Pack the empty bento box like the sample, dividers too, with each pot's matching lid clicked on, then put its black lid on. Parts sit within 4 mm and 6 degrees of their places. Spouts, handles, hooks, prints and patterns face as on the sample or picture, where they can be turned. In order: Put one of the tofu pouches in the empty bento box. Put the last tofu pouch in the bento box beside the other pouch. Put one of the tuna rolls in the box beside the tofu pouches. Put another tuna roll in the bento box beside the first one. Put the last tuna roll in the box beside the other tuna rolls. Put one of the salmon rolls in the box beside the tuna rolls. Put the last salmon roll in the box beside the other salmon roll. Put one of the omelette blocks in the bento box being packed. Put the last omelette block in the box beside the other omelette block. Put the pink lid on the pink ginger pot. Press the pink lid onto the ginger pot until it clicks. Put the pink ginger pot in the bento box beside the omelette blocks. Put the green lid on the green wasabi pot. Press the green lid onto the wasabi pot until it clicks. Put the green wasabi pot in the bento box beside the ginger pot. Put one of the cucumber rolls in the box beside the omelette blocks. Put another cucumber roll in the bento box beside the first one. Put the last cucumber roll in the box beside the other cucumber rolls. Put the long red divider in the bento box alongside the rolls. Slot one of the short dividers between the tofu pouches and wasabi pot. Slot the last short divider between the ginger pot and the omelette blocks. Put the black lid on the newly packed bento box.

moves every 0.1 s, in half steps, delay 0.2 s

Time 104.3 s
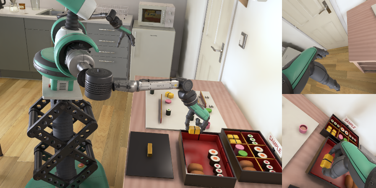C525 R570649492489599501599511496028t515516625i515575625m507543569r490541561l479540555e471592463 L482618691501600501413501451096t515512623i521394624m504394625r487393622l472396602e378585702

R500548500
R500530500
R498514501
hold
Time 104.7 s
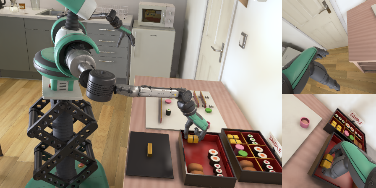C525 R570661492488599502599512496028t515516625i515575625m507543569r490541561l479540555e473594464 L482618691501600501413501451096t515512623i521394624m504394625r487393622l472396602e378585702

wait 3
Ri501497500
Rt500501500i500499500
Rt500499500i500501500
Rt500498500i500501500
Rt500498500i500502500
Rt500497500i500503500
Rt500497500i500503500
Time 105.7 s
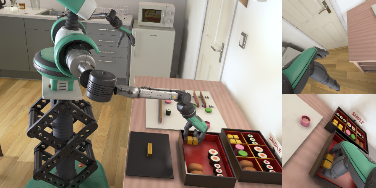C525 R570662492488599502599512496030t515515625i515576625m507543569r490541561l479540555e473594464 L482618691501600501413501451096t515512623i521394624m504394625r487393622l472396602e378585702

Ri500503500m500500501r500500501l500500501
Rm500500503r500500502l500500502
Rm500500504r500499503
Rm500500504r500499503l500500502
R502496499501498506500r500500502
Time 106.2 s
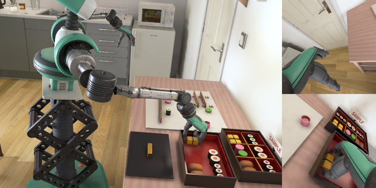C525 R570663492488599502599512496035t515512625i515580625m507543570r490541562l478540556e473594464 L482618691501600501413501451096t515512623i521394624m504394625r487393622l472396602e378585702

R504494500500498513500r500500502
R509490500499500522500l500499501e536500521
R509488500501500530500i500501500
R511484499501500535500l501499501
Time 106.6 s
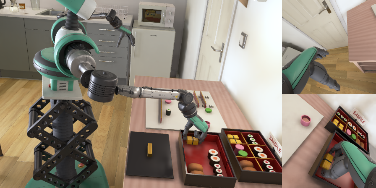C525 R570662492483599501599517496035t515512625i515581625m507543574r490541565l478540558e475594465 L482618691501600501413501451096t515512623i521394624m504394625r487393622l472396602e378585702

R507490501502500537500
R503490501502500528500
R496492502500500520500
R489496501501500511500
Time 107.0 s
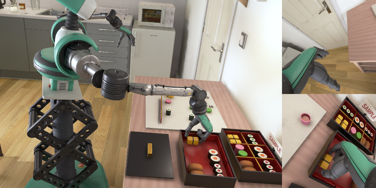C525 R571659492461592502592539497036t515512625i514581625m507543574r490540566l479539559e486595473 L482618691501600501413501451096t515512623i521394624m504394625r487393622l472396602e378585702

R485498500
hold
hold
hold
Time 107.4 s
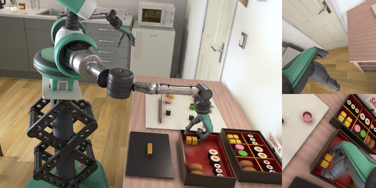C525 R569658493452588503588548497036t515512625i514582625m507543574r490540566l479539560e488595475 L482618691501600501413501451096t515512623i521394624m504394625r487393622l472396602e378585702

hold
hold
R502484499t500497500i500503501
R505464502
R504438514499504498500
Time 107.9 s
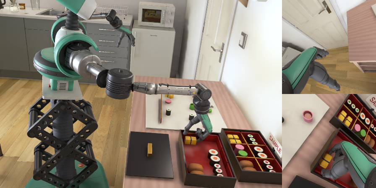C525 R569658492452588503588548497036t515512625i514582625m507543574r490540566l479539560e488595475 L482618691501600501413501451096t515512623i521394624m504394625r487393622l472396602e378585702

R498426534498506496500i501500500
R491444566499512494500
R484476595498518492500
R484498609499522489500
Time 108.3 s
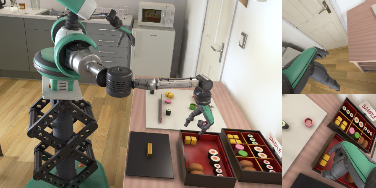C525 R569647495454589503588546495040t515509625i515585626m507543574r490540566l479539560e488593475 L482618691501600501413501451096t515512623i521394624m504394625r487393622l472396602e378585702

R486508612499522489500e511498510
R484510613498522490500
R484508613498522490500
R484510613498524490500
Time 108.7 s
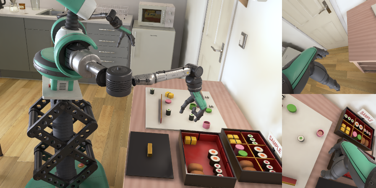C525 R566645517461592509590540482040t515509625i515584626m507543574r490540566l479539560e488593475 L482618691501600501413501451096t515512623i521394624m504394625r487393622l472396602e378585702

R484510613498524490500
R484508613498522490500e541502551
R484508613496522491500e544500561
R484508613496522491500e546502571
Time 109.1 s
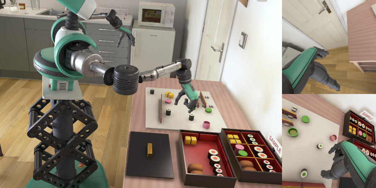C525 R563647541469594512588533466040t515509625i515584626m507543574r490540566l479539560e495594482 L482618691501600501413501451096t515512623i521394624m504394625r487393622l472396602e378585702

R482510614496522491500
R484510613495522489500
R484508613493522490500
R484508613494522492500
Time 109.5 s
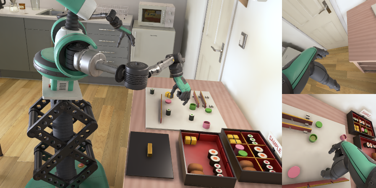C525 R560649565478597514583526451040t515509625i515584626m507543574r490540566l479539560e504594497 L482618691501600501413501451096t515512623i521394624m504394625r487393622l472396602e379585702

R484510613494522492500e522504615
R486510608494522492500e512502618
R485506597494520492500e503502611
R487506572496514495500
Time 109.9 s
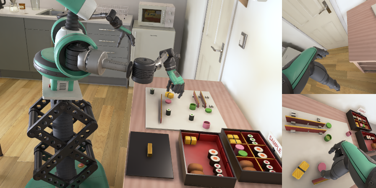C525 R557651589486598512576518437040t515509625i515584626m507543574r490540566l479539560e511596520 L482618691501600501413501451096t515512623i521394624m504394625r487393622l472396602e379585702

R492504545497508497500
R498502521
hold
hold
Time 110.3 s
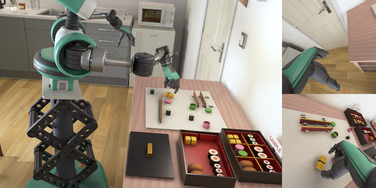C525 R554653604491599509569513429040t515509625i515584626m507543574r490540566l479539560e510597538 L482618691501600501413501451096t515512623i521394624m504394625r487393622l472396602e378585702

hold
R498520501
R498540501
R499548498
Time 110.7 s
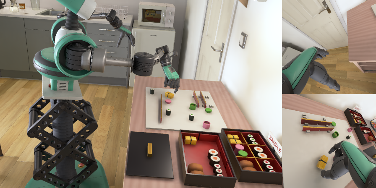C525 R555653605492599509569512429040t515509625i515584626m507543574r490540566l479539560e510597539 L482618691501600501413501451096t515512623i521394624m504394625r487393622l472396602e378585702

R500538500
R500522500
hold
hold
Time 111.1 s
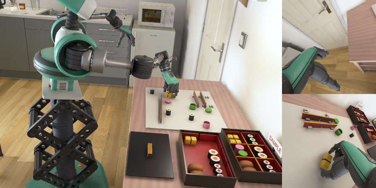C525 R555661605492599509569512429040t515509625i515584626m507543574r490540566l479539560e510601540 L482618691501600501413501451096t515512623i521394624m504394625r487393622l472396602e378585702

hold
Rt500504500i499497500
hold
Rt500504500i500497500
Rt500503500i500496500
Rt500503500i500495500
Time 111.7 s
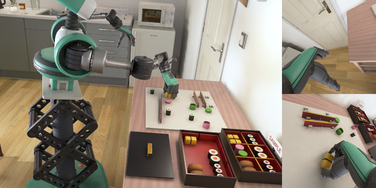C525 R554662605492599509569512429036t515512625i515582626m507543574r490540566l479539560e510602540 L482618691501600501413501451096t515512623i521394624m504394625r487393622l472396602e378585702

Rt500503500i500495500
Rt500504500i500494500
Rt501501499i501496499
Rt501504499i501494499m500500498r500500498l500500498
Ri501495499m500500497r500500497
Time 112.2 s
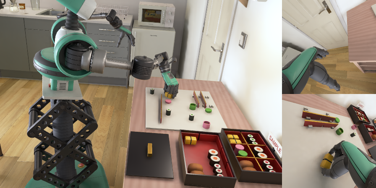C525 R554662605492599509569512429031t515515625i515577626m507543574r490540566l479539560e510602540 L482618691501600501413501451096t515512623i521394624m504394625r487393622l472396602e378585702

R500490500t500506500m500500497r500500497l500500497
R500476500m500500497r500500497
R501456488
R502442466500496500500t500504500m500500498r500501498l500501499e508468461
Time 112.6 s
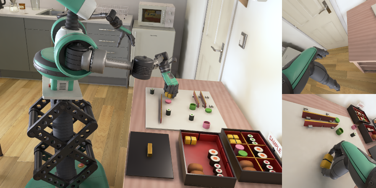C525 R554662605492599509569512429029t515515624i515575625m507543571r490540564l479539557e510602540 L482618691501600501413501451096t515512623i521394624m504394625r487393622l472396602e378585702

R506446438500488500500e509468428
R511468409500484500500e503480402
R512490393500482500500e495490388
R513496390500480500500e486492388
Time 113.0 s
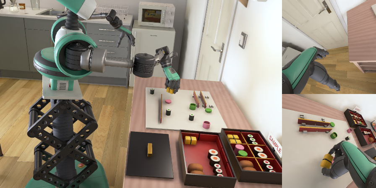C525 R555652599492599509572512431029t515516624i515575625m507543568r490541561l479540555e511596532 L482618691501600501413501451096t515512623i521394624m504394625r487393622l472396602e378585702

R511496391500480500500t500504499i500495499e477492392
R511496391498480501500e467494396
R511496391498480501500e461494401
R513496390500480500500e455494406
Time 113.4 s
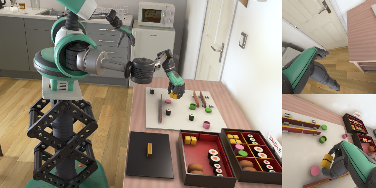C525 R558650576491599508581512442028t515516624i515575625m507543568r490541561l478540555e508594508 L482618691501600501413501451096t515512623i521394624m504394625r487393622l472396602e378585702

R513496390500480500500e448494412
R513496390500482500500e442494417
R511498391500482500500e442496427
R511496391500480500500e441496435
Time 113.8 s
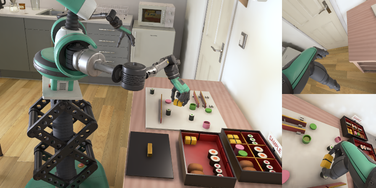C525 R561650553490599506588512455028t515516624i515574625m507543568r490541561l478540555e499593488 L482618691501600501413501451096t515512623i521394624m504394625r487393622l472396602e378585702

R512496393500480500500e440496442
R511496391500480500500
R511496391500480500500
R511498391498480501500
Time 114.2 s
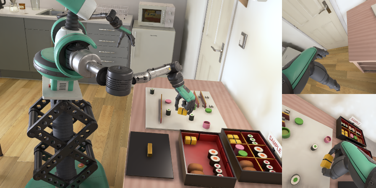C525 R564649530489599505594512468028t515516624i515574625m507543568r490541561l478540555e487592474 L482618691501600501413501451096t515512623i521394624m504394625r487393622l472396602e378585702

R514496392500480500500
R513496390500480500500
R511496394499482498500
R510496403499482498500
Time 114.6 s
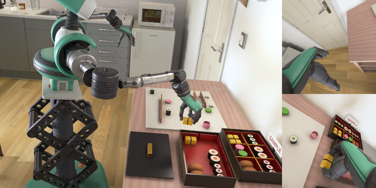C525 R566649508488599503598512482028t515516624i515574625m507543568r490541561l478540555e475592465 L482618691501600501413501451096t515512623i521394624m504394625r487393622l472396602e378585702

R510496421500486500500
R507498444500490500500
R503498468
R501498488497498499500
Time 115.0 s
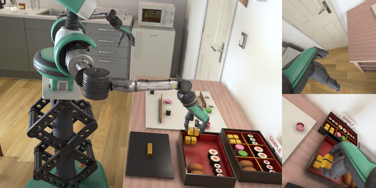C525 R569648487489599502599511494028t515516624i515574625m507543568r490541561l478540555e469591462 L482618691501600501413501451096t515512623i521394624m504394625r487393622l472396602e378585702

hold
hold
hold
R500518500
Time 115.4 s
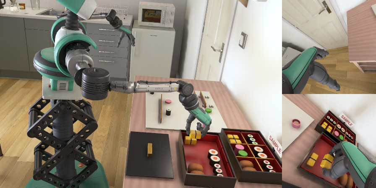C525 R570648483489599500599511496028t515516624i515574625m507543568r490541561l478540555e469591462 L482618691501600501413501451096t515512623i521394624m504394625r487393622l472396602e378585702

R502538499498500501500
R502556499
R501560502
R500548500
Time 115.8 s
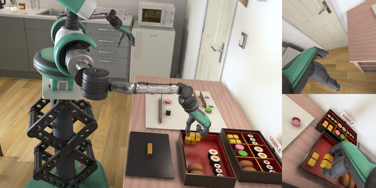C525 R570652483489599500599511496028t515516624i515574625m507543568r490541561l478540555e469591462 L482618691501600501413501451096t515512623i521394624m504394625r487393622l472396602e378585702

R500530500500500500500
R500512500
hold
R498500501
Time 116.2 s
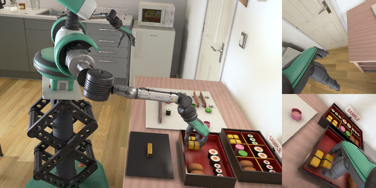C525 R570662483488599499599512496027t515516624i515574625m507543568r490541561l478540555e471593463 L482618691501600501413501451096t515512623i521394624m504394625r487393622l472396602e378585702

hold
Ri500498500
Rt500501500i500499500
Rt500499500i500501500
Rt500498500i500501500
Rt500498500i500502500
Rt500497500i500502500
Rt500497500i500503500
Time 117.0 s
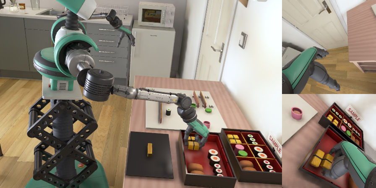C525 R570663483488599499599512496031t515514624i515576625m507543568r490541561l478540555e471593463 L482618691501600501413501451096t515512623i521394624m504394625r487393622l472396602e378585702

Rt500498500i500503500m500500501r500500501l500500501
Ri500503500m500500503r500500502l500500502
Ri500503500m500500504r500499503l500499503
R500500500501500502500m500500504r500499503
R502498499501500506500
R504494498501500513500m500500502r500500502l501500501
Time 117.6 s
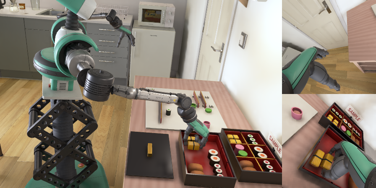C525 R570663483488599499599512496035t515512624i515580625m507543571r490541563l478540557e471593463 L482618691501600501413501451096t515512623i521394624m504394625r487393622l472396602e378585702

R505490497503500521500t500501500
R508488498503500530500
R509486500503500536500e560498539
R510486502503500536500
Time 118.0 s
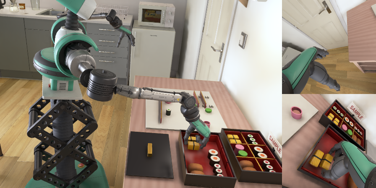C525 R570662483480598501598520496036t515512624i515581625m507543574r491540566l479539559e475593465 L482618691501600501413501451096t515512623i521394624m504394625r487393622l472396602e378585702

R504488500502500528500
R498494501501500522500
R491496500499500512500
R485496500
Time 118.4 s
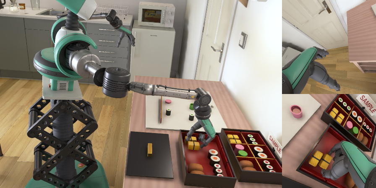C525 R571659483457590503590543497035t515512624i515581625m507543574r491540566l479539559e486593473 L482618691501600501413501451096t515512623i521394624m504394625r487393622l472396602e378585702

hold
hold
R500500500
hold
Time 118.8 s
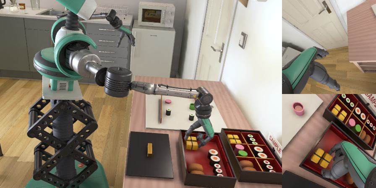C525 R568658483452588502588548497035t515512624i515582625m507543574r491540566l479539559e487593474 L482618691501600501413501451096t515512623i521394624m504394625r487393622l472396602e378585702

hold
hold
R499500498
hold
R499500498
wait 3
R503484501t500501500i500499500
